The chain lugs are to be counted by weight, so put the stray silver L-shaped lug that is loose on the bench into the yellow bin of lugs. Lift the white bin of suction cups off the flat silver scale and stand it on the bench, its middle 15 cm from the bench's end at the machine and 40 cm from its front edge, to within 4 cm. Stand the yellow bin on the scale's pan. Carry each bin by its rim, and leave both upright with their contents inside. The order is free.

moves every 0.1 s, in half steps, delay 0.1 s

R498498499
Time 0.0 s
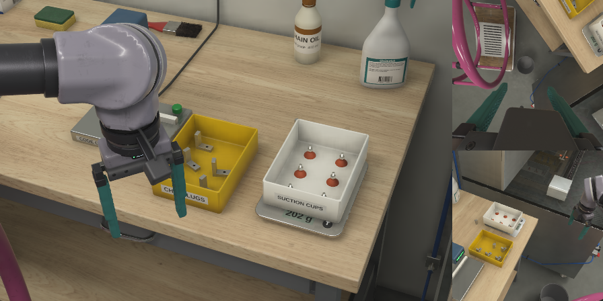C541 R469667402500600500593500536080e374591382

R503502510
R512508526500500500460
R526518551500500500460
R536526573500500500478
R543532587
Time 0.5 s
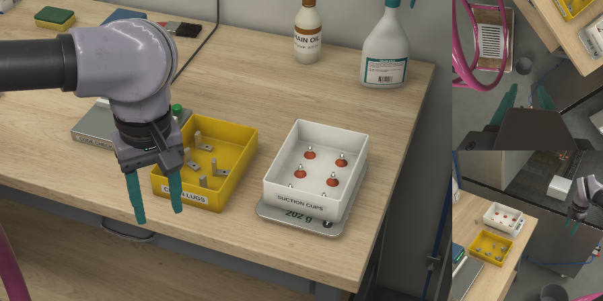C541 R474671412500600500593500536038e383592383

R546534591
R545534593
R545532593e582524521
R545532593e583528525
R547534592
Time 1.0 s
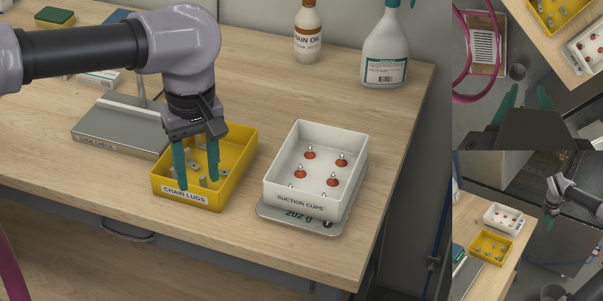C541 R486680437499600500593501536038e404597390

R545534593
R544532591
R547532592
R547532592
R545534593
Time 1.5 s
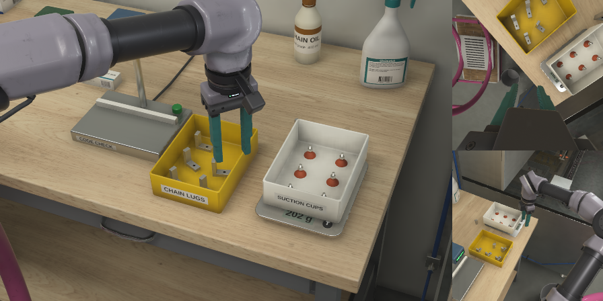C541 R499690463499600500593501536038e426604403

R544534591
R545532593e571542562
R545532593
R547534592
R547532592
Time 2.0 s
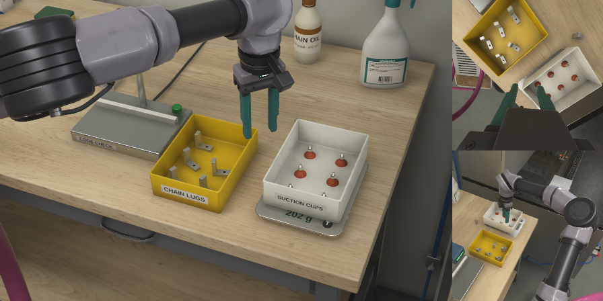C541 R511699488499600500593501536038e444615421

R547532592
R545534593
R544534591
R546532591
R546536589
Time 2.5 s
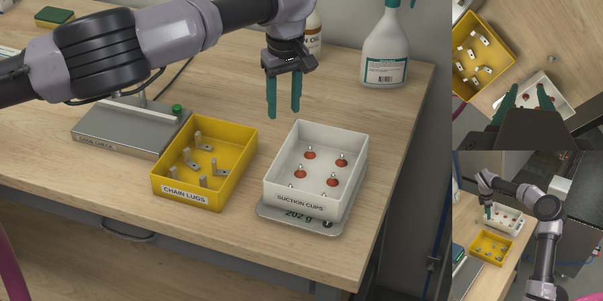C541 R524709513499600500593501536038e456626446

R540542584
R530542564
R517538537
R508526512
hold
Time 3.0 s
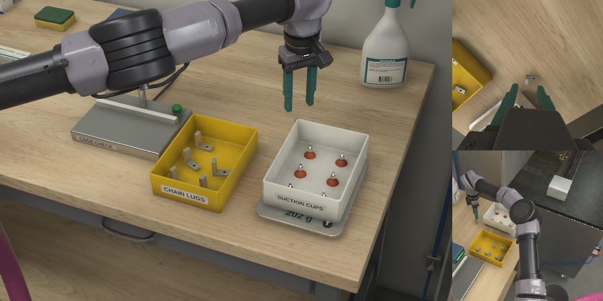C541 R531720528499600500593501536038e461638463

hold
hold
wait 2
R497496497
R496494495
hold
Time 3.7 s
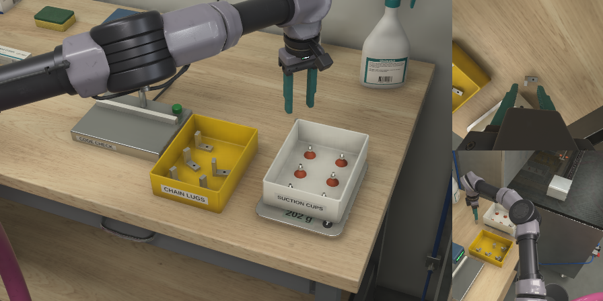C541 R531720528500600500593500536038e461638462

hold
hold
R498512499
R496528499
R496546499
R495554497
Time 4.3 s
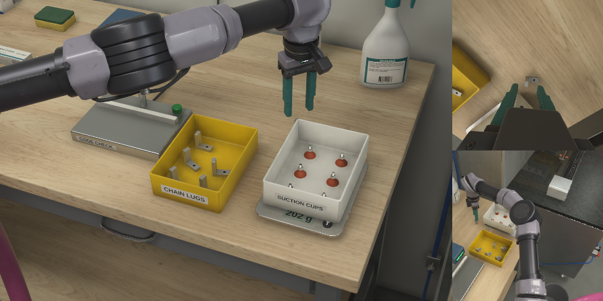C541 R530723527500600500593500536038e461639462

R495546497
R498532499502500499462
R498516501
R499504498
hold
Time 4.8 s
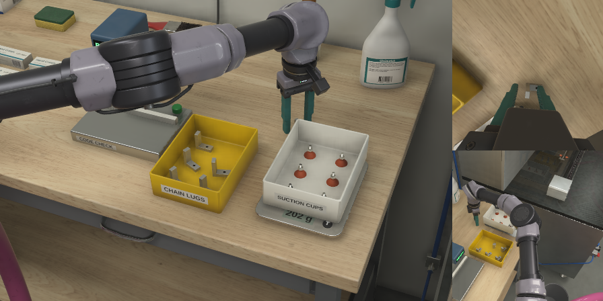C541 R530733528500600501593500536024e463645461

R498498499
R498498499
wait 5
R498500501
hold
hold
hold
R496478499500502500500
R493456496500508500500
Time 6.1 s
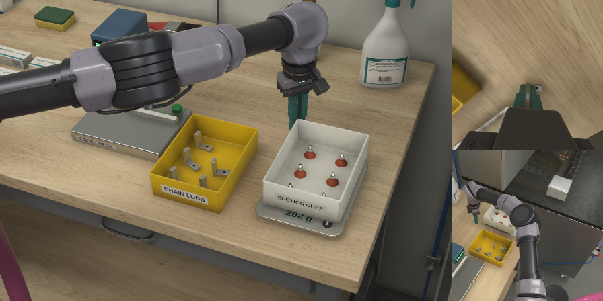C541 R530733528500600500593500536007e463645461

R481434491499520498500e492462480
R469426486500530500500
R457434482500536500500
R447450478500538500500
R441468478500538500500
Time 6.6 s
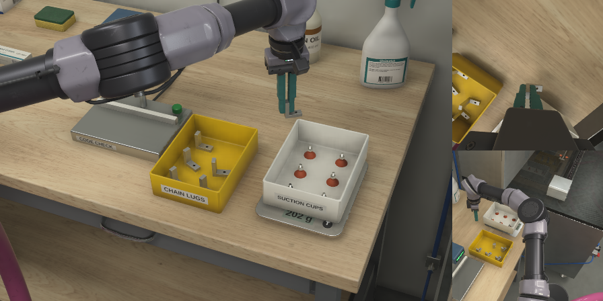C541 R521717524501600500600499509007e459631452

R439478477501538502500
R436488473501538502500
R433494472500538500500
R429496471500538500500
R427498472501536502500
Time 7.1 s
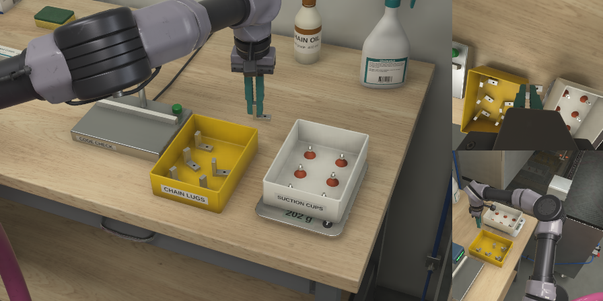C541 R506714518501600500597499478007e455624441

R438498475501528502500
R452498481500518500500e489492472
R474498489500510500500
R490498495
hold
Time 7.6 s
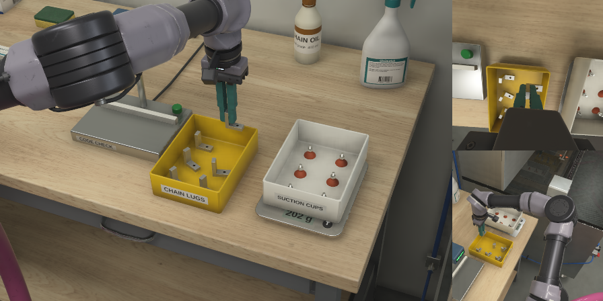C541 R494714513501600500591499459007e451620431

hold
R498510501
R498526501500498500500
R501546502
R500558500501500502500
R499556498
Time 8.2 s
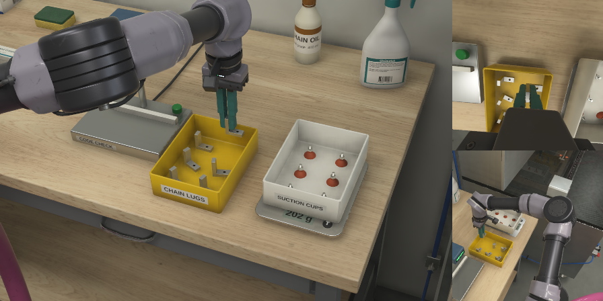C541 R494722514500600500592500460007e453625433

R498546499
R498532499
R498520501499500498518
R500508500
R499502498
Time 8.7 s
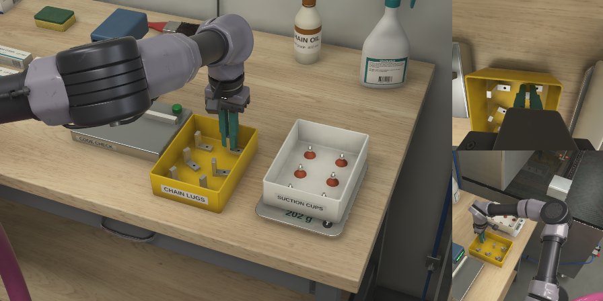C541 R494732514500600500592500460007e455630434

hold
hold
hold
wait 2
R498482499
R498462499
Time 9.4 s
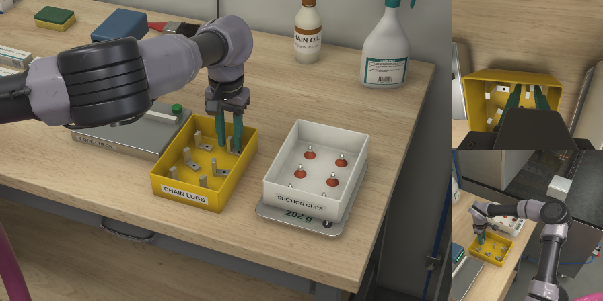C541 R494732514500600500592500460025e455630433

R501438496e488472495
R508426491500500500505
R528430475
R547446461
R563468446
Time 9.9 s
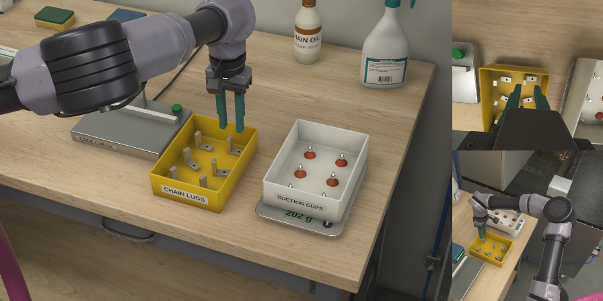C541 R498716510500600499592500460030e451621431

R570484441
R570492441
R563492446
R546492457500500500500
R531494472
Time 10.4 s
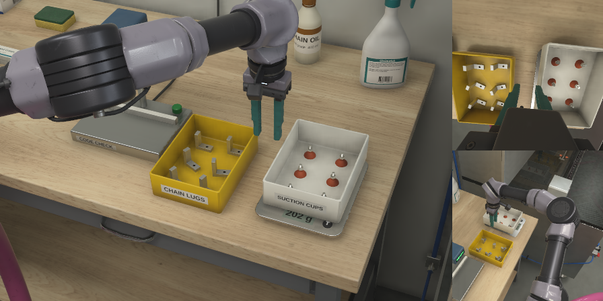C541 R516713496500600500592500460030e451623429

R515496487
hold
hold
R498514499
R499532498
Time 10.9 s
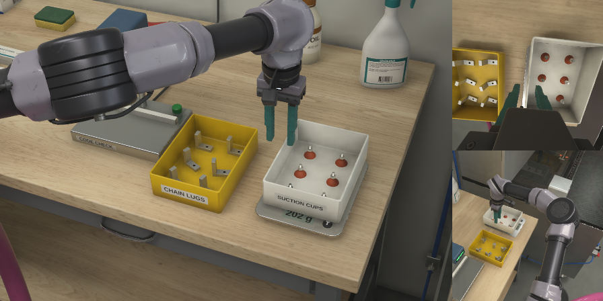C541 R519713494500600500592500460030e452624429

R499552498501500498500e512538492
R499562496
R497556497
R499538498499500498470
hold
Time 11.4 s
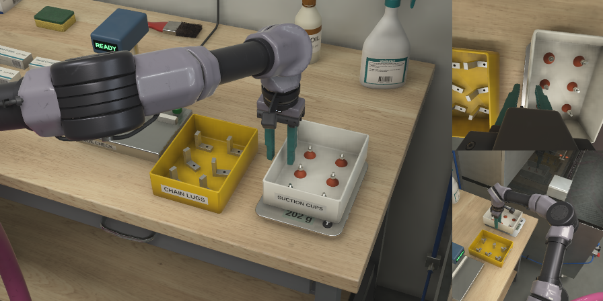C541 R519727494501600500592499460030e454633427

hold
R498494499
hold
hold
hold
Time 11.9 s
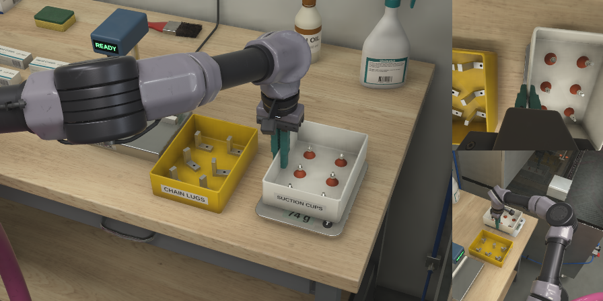C541 R519728494501600500592499460004e454633427

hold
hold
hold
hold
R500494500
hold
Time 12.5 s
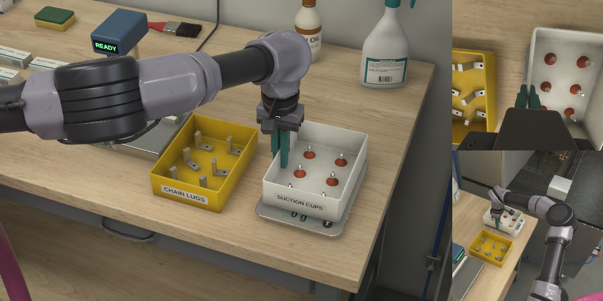C541 R519728494501600500592499460004e454633427

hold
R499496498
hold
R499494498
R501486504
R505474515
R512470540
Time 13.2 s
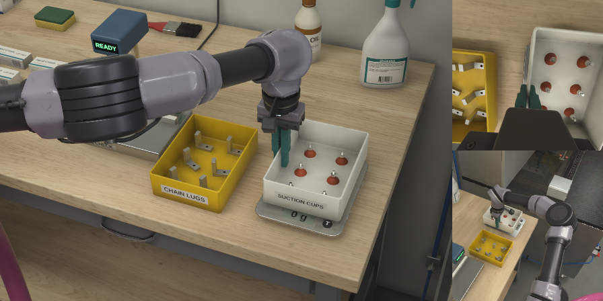C541 R520726495501600500592499460004e454632429

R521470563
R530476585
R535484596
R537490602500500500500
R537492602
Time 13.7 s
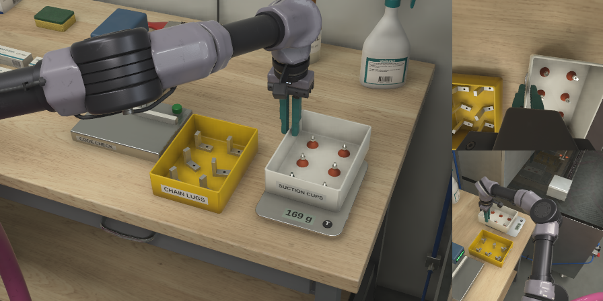C541 R526721512501600500592499460010e459633445

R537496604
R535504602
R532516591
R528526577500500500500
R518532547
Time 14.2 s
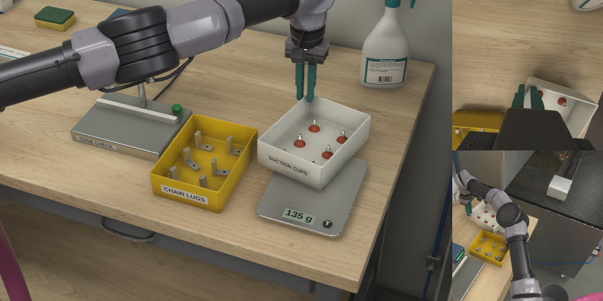C541 R536723541500600500591500460005e460648485

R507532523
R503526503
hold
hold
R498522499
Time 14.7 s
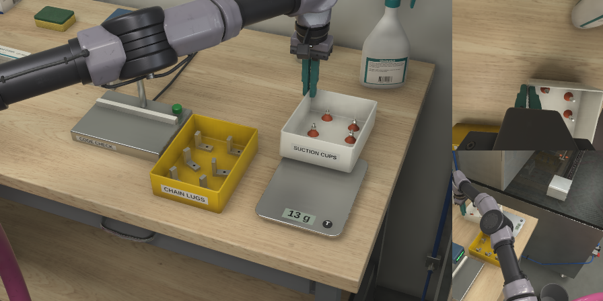C541 R538725546500600500591500460004e459652491

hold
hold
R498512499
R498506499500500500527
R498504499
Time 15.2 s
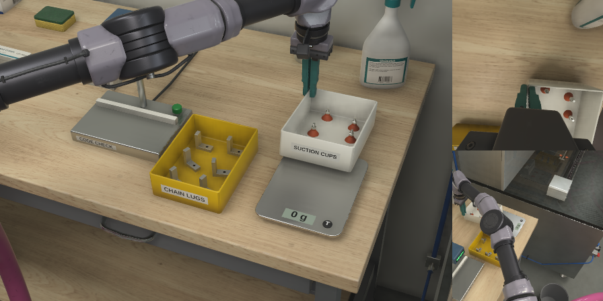C541 R538725546500600499591500460003e459652491

hold
hold
hold
hold
R496494495
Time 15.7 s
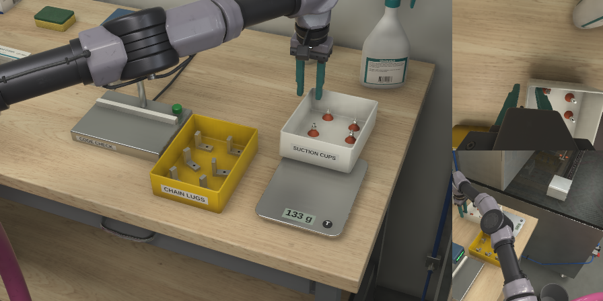C541 R538726546500600499591500460030e459652490

R489494478498500501500
R480492456494500502500
R468486428487502506500
R460486416484502509500
R465488425485502507500
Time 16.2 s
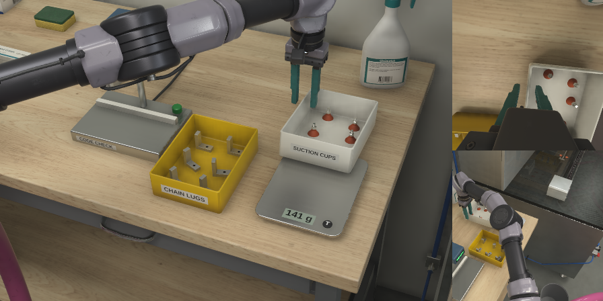C541 R534724536497600493591499459030e461646481

R476490447491500505500
R486494473
hold
hold
R498498499
R497500497
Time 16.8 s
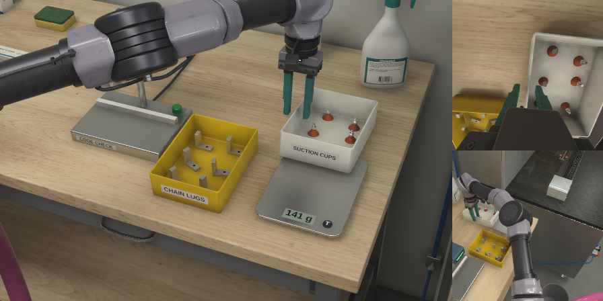C541 R529723527495599487591500459030e461640472

R497510497
R497522497
R498526499
R498522499502502499500
R498512499
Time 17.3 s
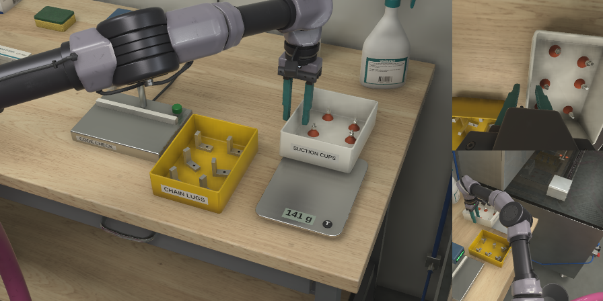C541 R529728526494599487591500459030e461642471

hold
hold
R498496499500500500469
hold
hold
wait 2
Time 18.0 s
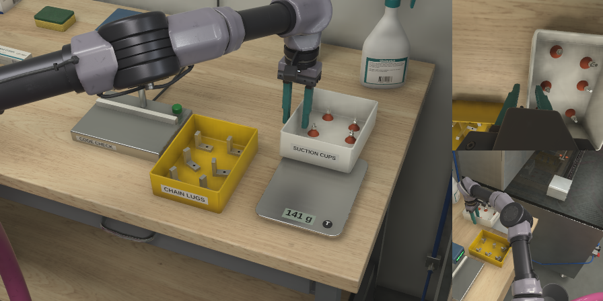C541 R529729526494599488591500458026e462643471

hold
hold
hold
hold
hold
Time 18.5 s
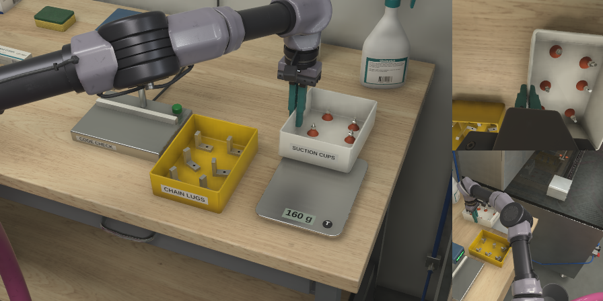C541 R529729526495599488591500458004e462643471

R498500499
hold
hold
R499486498
R502474506502500499500
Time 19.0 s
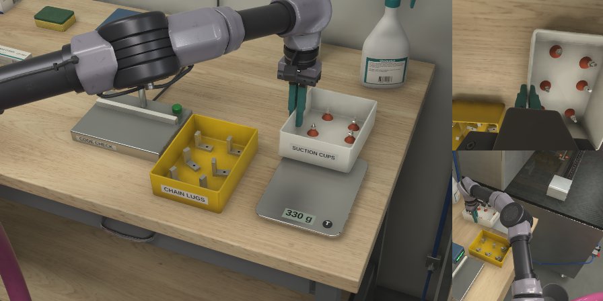C541 R529729526494599488591500458004e462643471

R514468531507498496500
R527474561512498492500
R536488579514498492500
R535502581514498492500
R524514558
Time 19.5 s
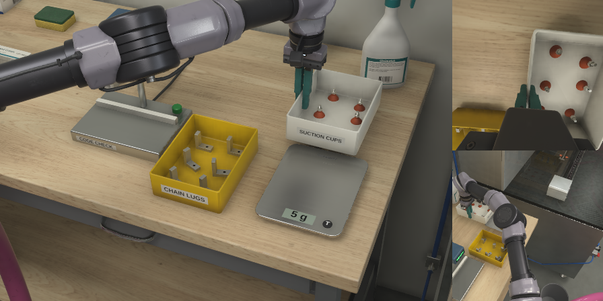C541 R534725538497600496591501459004e461646480

R513518529
R505512509501500498500
hold
hold
hold
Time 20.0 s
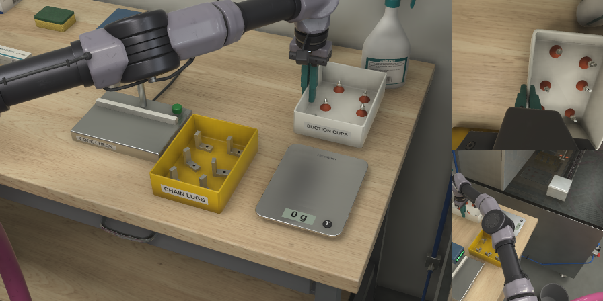C541 R538728546500600500592500460004e460653489

R499506498
R500514500
R500518500
R499514498499502498517
R499506498
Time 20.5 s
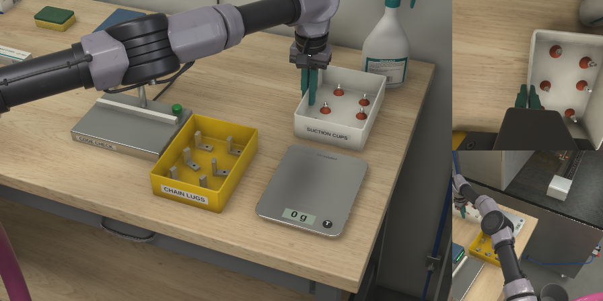C541 R538731547500600500592500460004e460655490

R499500498500500500500
hold
hold
hold
hold
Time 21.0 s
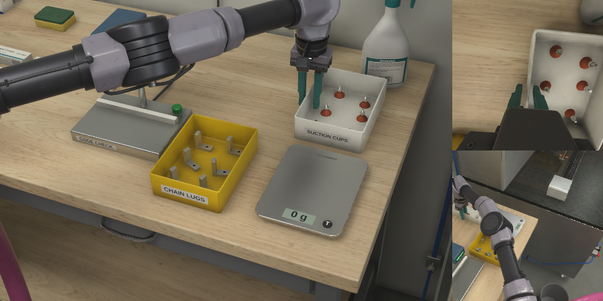C541 R538733547500600500591500459021e460656491

hold
R495478497
R491458492500500500509
R482436476
R471426459
R454436439e504424388
